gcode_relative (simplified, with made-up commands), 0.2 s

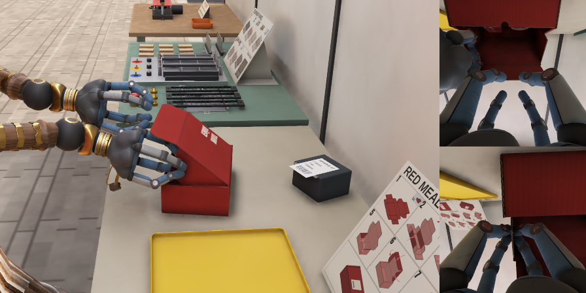R 572 -132 128, 95 -18 -27, 32 63 70, 5, tips 0 -14 176, 10 0 174, 1 11 175, -10 -1 175. L 491 25 217, 98 -15 -14, 1 71 -70, 46, tips 0 33 179, 32 0 179, 0 -33 179, -33 0 179. Base. Camera 486 -1291 705, 14 90 -41, 99 -14 3

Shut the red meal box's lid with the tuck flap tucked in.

T1 G91 G1 X0.3 Y-0.2 Z-0.2 A0.0 B0.0 C0.0 S0.0
T1 M100 (thumb) 0.0 -1.0 0.3
T1 M100 (middle) 0.0 -0.5 -1.0
T1 M100 (ring) -0.5 1.1 0.5
T2 G91 G1 X0.2 Y-10.4 Z7.2 A0.2 B-1.1 C-0.7 S46.7
